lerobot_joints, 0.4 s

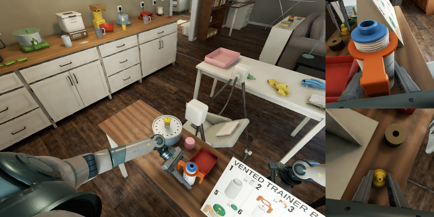R joints 80 30 -128 78 -68 34 -61, 615 -181 21, -3 32 -95, 100 8 0, 33. L joints 17 32 -39 84 -84 64 -86, 485 91 20, -7 -85 -53, -100 9 0, 61. Torso joints 877. Base. Camera 127 43 808, 63 38 -68, 52 -85 0
{"right_j1.pos": 79.7, "right_j2.pos": 30.3, "right_j3.pos": -128.3, "right_j4.pos": 78.4, "right_j5.pos": -68.3, "right_j6.pos": 33.9, "right_j7.pos": -60.8, "right_grip.pos": 26, "left_j1.pos": 17.3, "left_j2.pos": 32.3, "left_j3.pos": -39.2, "left_j4.pos": 84.1, "left_j5.pos": -84.1, "left_j6.pos": 64.3, "left_j7.pos": -86.4, "left_grip.pos": 48, "t1.pos": 877.1, "forward.pos": 0.0, "left.pos": 0.0, "turn_left.pos": 0.0}

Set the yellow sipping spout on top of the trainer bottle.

{"right_j1.pos": 87.6, "right_j2.pos": 34.6, "right_j3.pos": -126.9, "right_j4.pos": 88.5, "right_j5.pos": -73.2, "right_j6.pos": 37.9, "right_j7.pos": -50.3, "right_grip.pos": 20, "left_j1.pos": 17.3, "left_j2.pos": 32.3, "left_j3.pos": -39.2, "left_j4.pos": 84.0, "left_j5.pos": -84.1, "left_j6.pos": 64.3, "left_j7.pos": -86.4, "left_grip.pos": 38, "t1.pos": 877.4, "forward.pos": 0.0, "left.pos": 0.0, "turn_left.pos": 0.0}
